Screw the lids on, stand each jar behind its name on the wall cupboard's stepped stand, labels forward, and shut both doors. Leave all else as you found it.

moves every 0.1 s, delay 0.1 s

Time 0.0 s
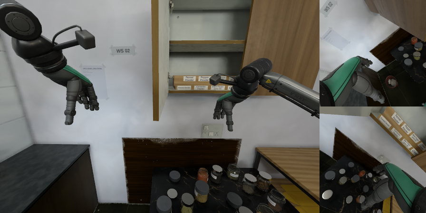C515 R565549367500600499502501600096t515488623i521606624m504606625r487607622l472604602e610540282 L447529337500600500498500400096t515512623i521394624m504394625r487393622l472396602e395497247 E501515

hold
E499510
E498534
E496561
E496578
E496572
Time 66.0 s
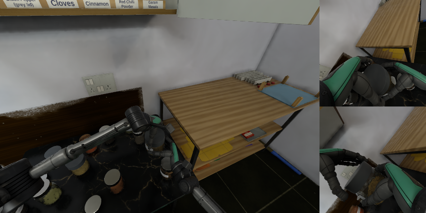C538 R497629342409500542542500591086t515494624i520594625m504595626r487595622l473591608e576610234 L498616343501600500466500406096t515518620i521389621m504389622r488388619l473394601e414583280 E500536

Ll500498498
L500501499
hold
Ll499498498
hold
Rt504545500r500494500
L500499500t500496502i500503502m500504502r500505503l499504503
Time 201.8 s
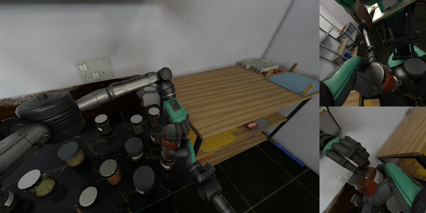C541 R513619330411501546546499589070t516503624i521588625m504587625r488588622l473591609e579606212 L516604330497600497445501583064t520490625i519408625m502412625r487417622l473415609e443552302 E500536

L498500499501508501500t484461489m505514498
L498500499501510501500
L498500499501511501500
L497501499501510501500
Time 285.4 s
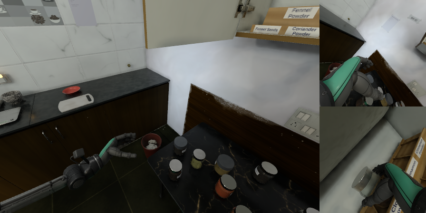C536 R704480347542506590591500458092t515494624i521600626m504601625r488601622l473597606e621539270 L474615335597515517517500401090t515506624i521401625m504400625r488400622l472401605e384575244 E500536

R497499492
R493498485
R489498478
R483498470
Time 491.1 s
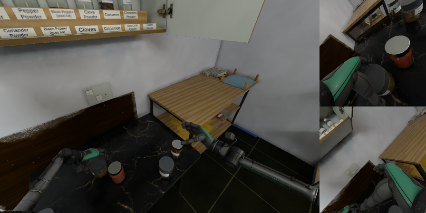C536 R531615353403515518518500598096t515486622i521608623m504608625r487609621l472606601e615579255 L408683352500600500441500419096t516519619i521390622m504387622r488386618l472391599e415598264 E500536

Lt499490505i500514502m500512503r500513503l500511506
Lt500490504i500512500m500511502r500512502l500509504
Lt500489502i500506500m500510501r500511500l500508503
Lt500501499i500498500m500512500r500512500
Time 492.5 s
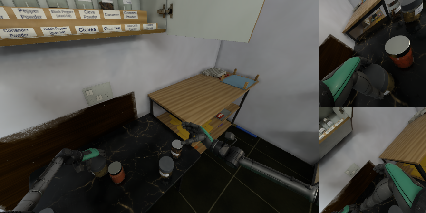C536 R531615353403515518518500598096t515486622i521608623m504608625r487609621l472606601e615579255 L408683352500600500442500419084t515504625i522405625m504404625r487409622l472410609e415598264 E500536

R498495502497504497500t500494496i500506496m500506496r500506496l500505496 L500487501
R496491501495508495500i500505497l500504497 L500475501
R494488500494512493500 L500465500
R495487497495518493500 L500455499
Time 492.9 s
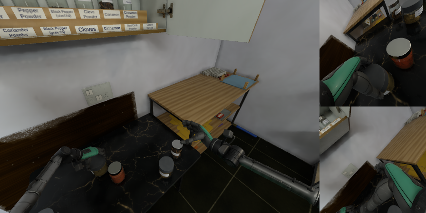C536 R530613354405519523524503597096t516481619i521613620m504614621r487614617l472611597e615582251 L409678352500600500442500419084t515504625i522405625m504404625r487409622l472411609e413598260 E500536

R500488495498522494500e441561449 L500450499
R505491493501524496500e431552451 L503447500
R504493493503522498500e430538457 L506446502500499500500r501508500
R503497494504517500500e440524467 L513445505500497500500
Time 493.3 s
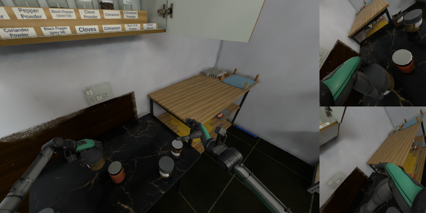C536 R530609353416528547550503587096t516480618i521614619m504614621r487615617l472612597e594603233 L409659352500600500442500419084t515504625i522405625m504404625r487409622l472411609e407597254 E500536

R501498495504511501500e457513478 L519444507500496500500
R500499497502506501500e477506489 L527445508499494500500
L533446509499493500500
L538449510500491500500
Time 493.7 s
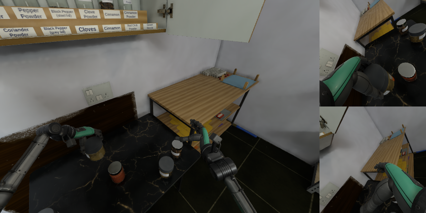C536 R531608352426526562564500577096t516480618i521614619m504614621r487615617l472612597e576610223 L416636355500600500447500415084t515504625i522406625m504404625r487409622l472411609e404595253 E500536

L541451510500490499500
L545454510500489499500
L548457510500487500500
L551462509500485500500
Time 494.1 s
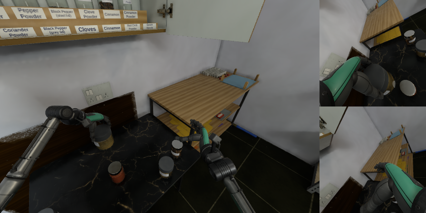C536 R531608352426526562565500576096t516480618i521614619m504614621r487615617l472612597e576610223 L433616359500600500459500409084t515504625i522405625m504404625r487409622l472411609e407595260 E500536

L554466509500484500500
L557471509500483500500
L559475509500482500500e541499531
L560481507500481499500t500455499i498532497r502508500
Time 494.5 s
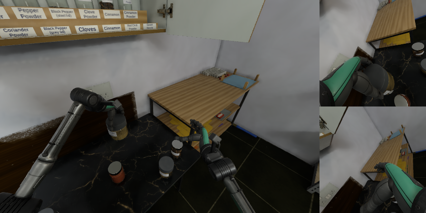C536 R531608352426526562565500576096t516480618i521614619m504614621r487615617l472612597e576610223 L455602363499600500481500402084t515504625i522405625m504404625r487409622l472411609e418594272 E500536

L562486506500481499500
L564491506500480500500e536484529
L565496505500479501500e527473532
L563501503501478500500e526467532
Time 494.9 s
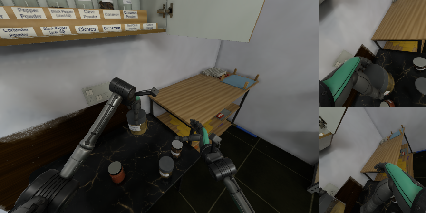C536 R531608352426526562565500576096t516480618i521614619m504614621r487615617l472612597e575610223 L480597365500600499508499400084t515505625i521406625m504404625r488409622l472411609e435591284 E500536

L561504502501478500500e534467528
L555506501500480500500e543474519
L548506499500483499500e544479512
L536504498500487499500e532482507
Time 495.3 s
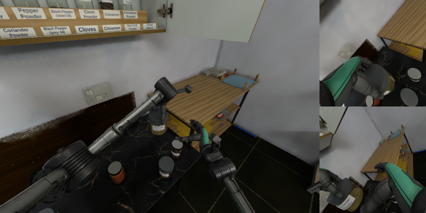C536 R531608352426526562565500576096t516480618i521614619m504614621r487615617l472612597e576610223 L505599366499600500538500407084t515505625i521406625m504404625r488409622l472411609e450579295 E500536

L523501499501492499500e519484506
L510500499500496500500e508491503
Le502497501
hold
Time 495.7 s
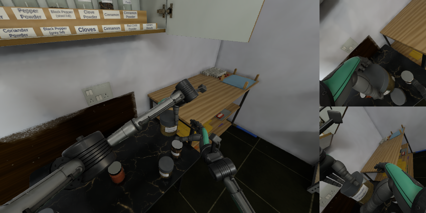C536 R531608352426526562565500576096t516480618i521614619m504614621r487615617l472612597e575610223 L516600366499600500550501413084t515505625i521406625m504404625r488409622l472411609e459572297 E500536

hold
hold
hold
Lt499455499
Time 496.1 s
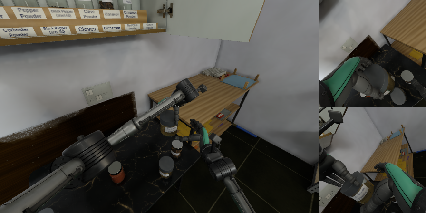C536 R531608352426526562565500576096t516480618i521614619m504614621r487615617l472612597e576610223 L516600366500600500550500413084t515505625i521406625m504404625r488409622l472411609e459572297 E500536

R500499499
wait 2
R500500499
hold
R498500501
R494500504
R487500509
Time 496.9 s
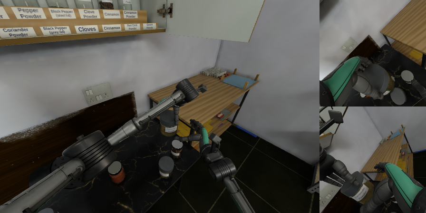C536 R531608352426526562565500576096t516480618i521614619m504614621r487615617l472612597e575610223 L516600366499600500550500413084t515505625i521406625m504404625r488409622l472411609e459572297 E500536

R481501515501500500500
R477501518e486504521
R477501518e491502523
R479500517e494501523
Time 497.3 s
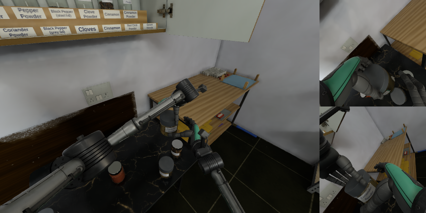C536 R523608358426525563565499576096t516480618i521614619m504614621r487615617l472612597e570612229 L516600366500600500550500413084t515505625i521406625m504404625r488409622l472411609e459572297 E500536

R481500515e494500521 Lt500456499
R484500512e496500518
R489499509e498499513
R494500505
